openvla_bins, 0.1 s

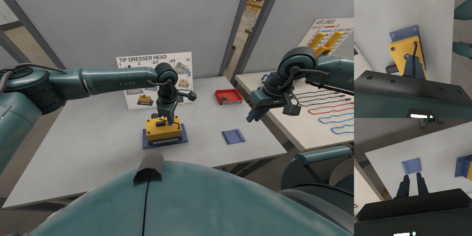R 289 1 447, 0 64 77, -99 13 -10, 20. L -25 11 512, 4 66 75, -29 73 -62, 4. Base. Head -10 50. Camera 1393, 0 -64 -77

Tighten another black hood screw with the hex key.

128 128 128 128 128 128 46 132 125 130 128 156 162 1 128 128 128 128 128
